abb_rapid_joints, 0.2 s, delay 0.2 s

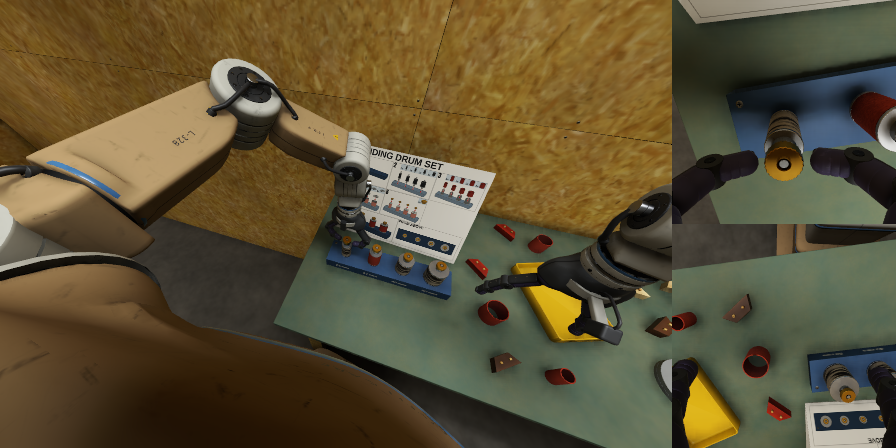R joints 105 28 -99 112 -84 12 83, 356 -203 262, 0 0 -100, 0 100 0, 126, tips 0 -74 146, 0 74 147. L joints 93 11 -127 78 -55 10 -109, 430 183 101, 0 0 -100, 4 -100 0, 35, tips 0 26 130, 0 -25 131. Torso joints 652. Base. Head 28 51. Camera 84 35 665, 55 29 -78, 47 -88 0
T_ROB_R: MoveAbsJ [105.5,28.1,-98.5,111.9,-83.8,12.0,83.5], vmax, fine, tool0;
T_ROB_R: g_MoveTo 126.1;
T_ROB_R: Set_thumb [0.0,-74.4,146.1];
T_ROB_R: Set_index [0.0,73.7,146.7];
T_ROB_L: MoveAbsJ [93.3,11.0,-126.5,77.7,-55.2,10.2,-109.0], vmax, fine, tool0;
T_ROB_L: g_MoveTo 34.7;
T_ROB_L: Set_thumb [0.0,26.0,129.8];
T_ROB_L: Set_index [0.0,-25.3,130.8];
Set_torso [651.9];
Set_base [0.0,0.0,0.0];
Set_head [27.9,51.5];

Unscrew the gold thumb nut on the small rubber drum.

T_ROB_R: MoveAbsJ [106.3,28.1,-98.1,112.0,-84.3,12.9,83.5], vmax, fine, tool0;
T_ROB_L: MoveAbsJ [97.7,8.8,-134.1,80.2,-48.4,14.2,-154.3], vmax, fine, tool0;
T_ROB_L: g_MoveTo 22.7;
T_ROB_L: Set_thumb [0.0,20.0,129.8];
T_ROB_L: Set_index [0.0,-19.3,130.8];
Set_torso [645.6];
